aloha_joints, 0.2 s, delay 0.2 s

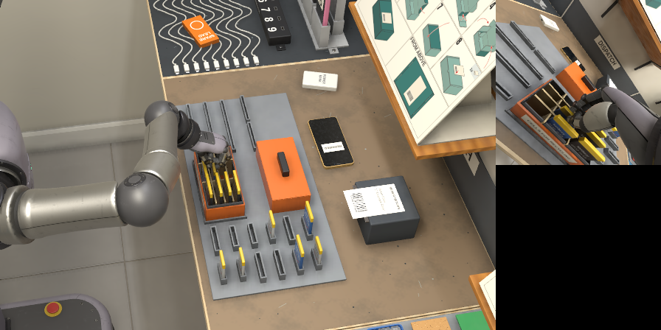R joints 109 20 69 108 61 71 -83, 501 51 86, 5 -1 -100, 100 -1 5, 2, tips 13 32 105, 20 47 105, 5 47 106, -9 34 47. Torso joints 698. Base. Camera 309 -1100 1433, 15 64 -76, 98 -20 3
[1.894, 0.355, 1.196, 1.886, 1.059, 1.243, -1.452, 0.02, 0.013, 0.032, 0.105, 0.020, 0.047, 0.105, 0.005, 0.047, 0.106, -0.009, 0.034, 0.047, 0.698, 0.000, 0.000, 0.000]

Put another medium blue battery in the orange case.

[1.894, 0.355, 1.197, 1.886, 1.059, 1.244, -1.452, 0.04, 0.014, 0.032, 0.105, 0.020, 0.050, 0.105, 0.006, 0.050, 0.106, -0.009, 0.033, 0.048, 0.698, 0.000, 0.000, 0.000]
